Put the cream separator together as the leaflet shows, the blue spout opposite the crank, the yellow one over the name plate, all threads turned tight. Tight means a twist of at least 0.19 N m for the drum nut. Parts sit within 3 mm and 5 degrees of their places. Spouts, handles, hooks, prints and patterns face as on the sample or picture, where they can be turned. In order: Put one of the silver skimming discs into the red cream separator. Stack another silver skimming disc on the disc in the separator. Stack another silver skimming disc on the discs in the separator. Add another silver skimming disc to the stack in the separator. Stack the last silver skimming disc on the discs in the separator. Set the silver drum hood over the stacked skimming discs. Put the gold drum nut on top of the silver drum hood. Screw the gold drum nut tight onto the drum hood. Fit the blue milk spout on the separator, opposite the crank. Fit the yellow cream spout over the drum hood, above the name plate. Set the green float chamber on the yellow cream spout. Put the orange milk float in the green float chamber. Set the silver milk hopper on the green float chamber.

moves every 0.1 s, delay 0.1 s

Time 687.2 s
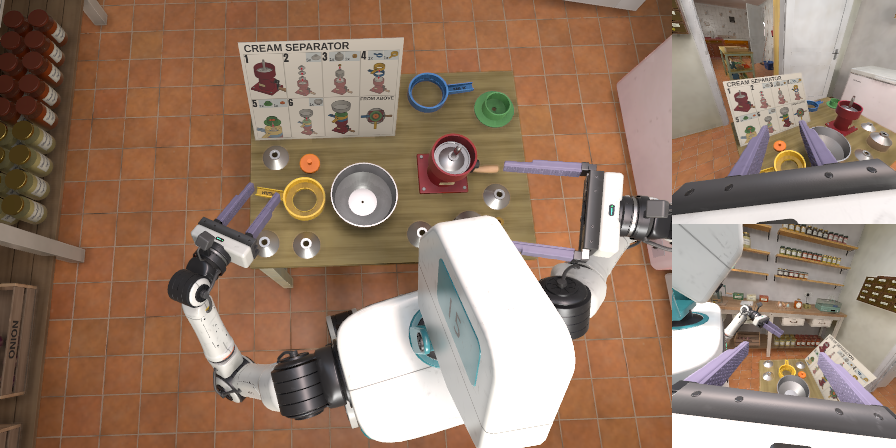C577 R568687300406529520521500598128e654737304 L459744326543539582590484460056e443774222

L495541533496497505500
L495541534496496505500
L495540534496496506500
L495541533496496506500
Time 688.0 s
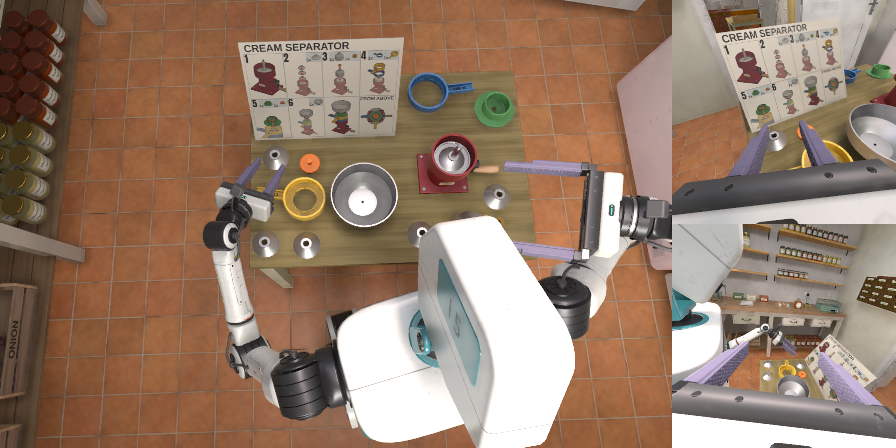C577 R568687300406529520521500598128e654737304 L456780355528554579595494470056e450777236

L495536530497497505500
L495527523498497504500
L496517515498497503500
L497509508
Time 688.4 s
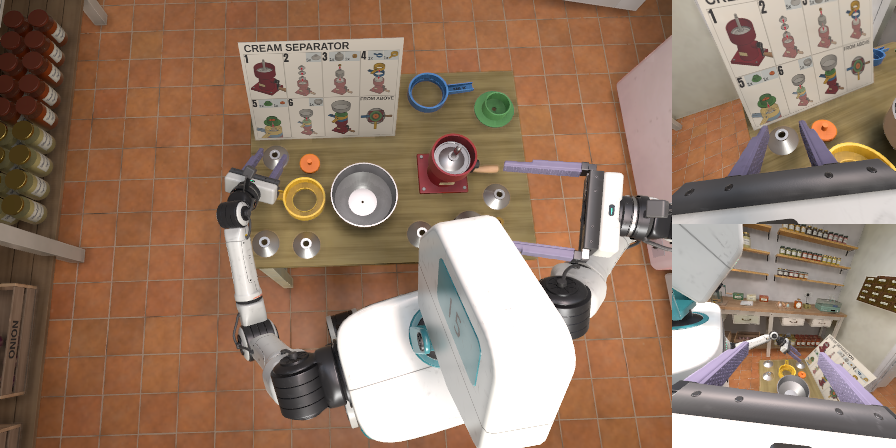C577 R568687300406529520521501598128e654737304 L454794366522560577596499473056e453776244

hold
hold
hold
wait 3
L500508504
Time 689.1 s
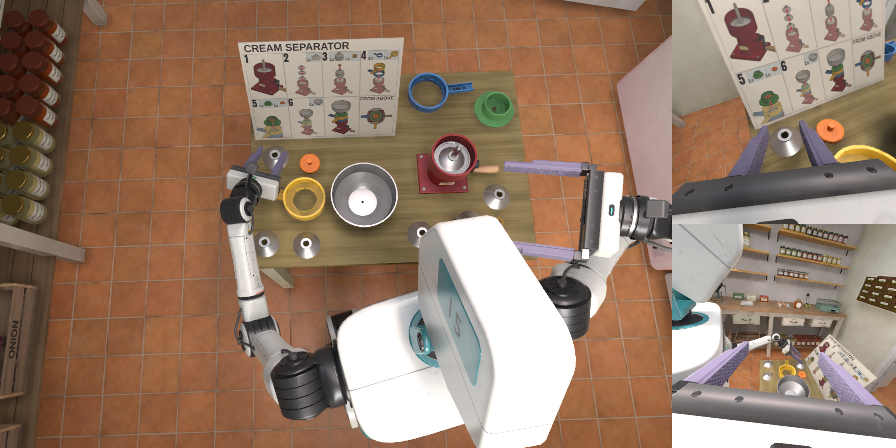C577 R568687300406529520521501598128e654737304 L454796367521560577597500474056e453776244

L501516508
L502517510
L501514508500500500460
L501509505500500500460
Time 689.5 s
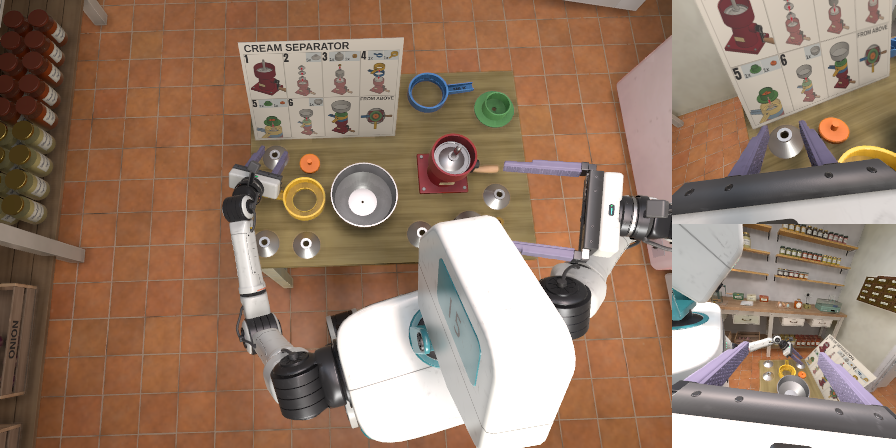C577 R568687300406529520521501598128e654737304 L454802371521560577597500474056e455776247

L501504502500500500460
L500501500500500500460
L500501499500500500490
L500501500500500500490
